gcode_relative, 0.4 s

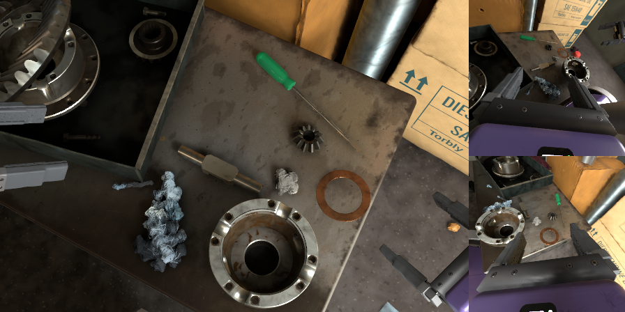R 435 -89 225, 42 76 -51, 91 -33 26, 89. L 297 394 282, 64 -56 -53, -57 -81 17, 92. Camera 178 50 881, 33 18 -93, 47 -88 0

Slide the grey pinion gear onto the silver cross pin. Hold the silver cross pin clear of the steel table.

T1 G91 G1 X41.4 Y54.3 Z-19.1 A-2.2 B5.4 C-6.1 S81.0
T2 G91 G1 X47.0 Y-43.7 Z-34.3 A5.8 B1.4 C-13.9 S76.0
